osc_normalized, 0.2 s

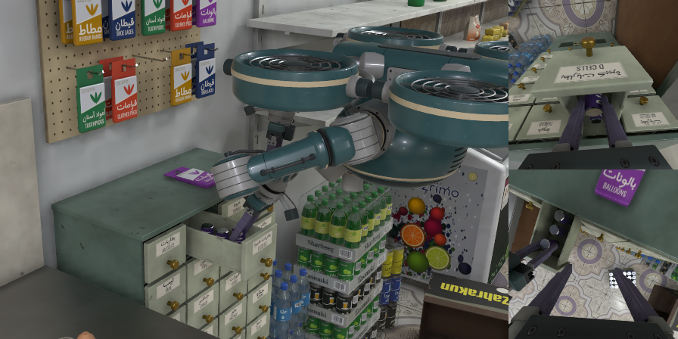R 340 -25 168, 8 15 -99, 32 -94 -12, 80. L 322 134 64, 50 0 -87, -1 100 0, 29. Camera -475 1342 752, 50 -80 -34, -84 -54 4

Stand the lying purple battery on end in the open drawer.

[0.000, 0.000, 0.000, 0.000, 0.000, 0.000, -1.00, 0.003, -0.003, -0.084, 0.000, 0.000, 0.000, 0.96]
